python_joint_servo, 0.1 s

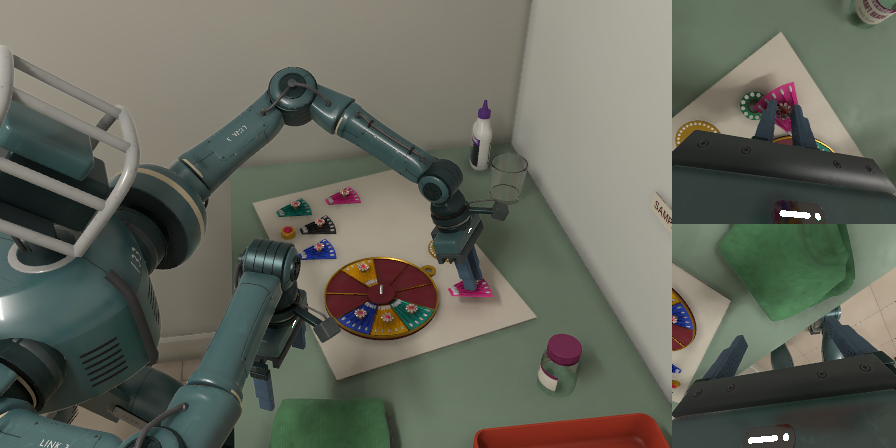R joints 103 8 -83 100 -75 97 -86, 349 45 152, 0 0 -100, 0 -100 0, 110. L joints -49 128 29 83 117 -48 4, 566 413 72, 36 -5 -93, -16 -99 0, 21. Torso joints 151. Base. Camera 672 -567 963, -28 73 -62, 94 33 -3
right.servo_j([1.805, 0.141, -1.441, 1.751, -1.311, 1.685, -1.501])
right.gripper.move(0.110)
left.servo_j([-0.854, 2.231, 0.508, 1.449, 2.040, -0.841, 0.071])
left.gripper.move(0.021)
torso.move(0.151)
base.move(0.000, 0.000, 0.000)

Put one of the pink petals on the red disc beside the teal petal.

left.servo_j([-0.731, 2.093, 0.467, 1.624, 1.973, -0.878, -0.047])
left.gripper.move(0.018)
